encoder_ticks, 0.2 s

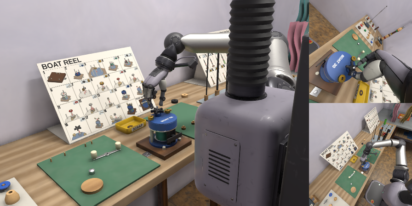R joints 135 65 58 113 -45 -65 -45, 412 -129 134, 0 -1 -100, 12 99 -1, 12, tips 13 22 105, 13 57 105, 6 36 62, -9 34 55. Torso joints 598. Base. Camera -158 409 429, 69 -64 -35, -69 -72 -5
3581,2786,2704,3330,1532,1314,1532,12,13,22,105,13,57,105,6,36,62,-9,34,55,598,0,0,2048

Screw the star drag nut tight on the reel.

3488,2707,2764,3218,1636,1169,1239,12,13,22,105,12,57,105,5,36,62,-9,34,55,598,0,0,2048
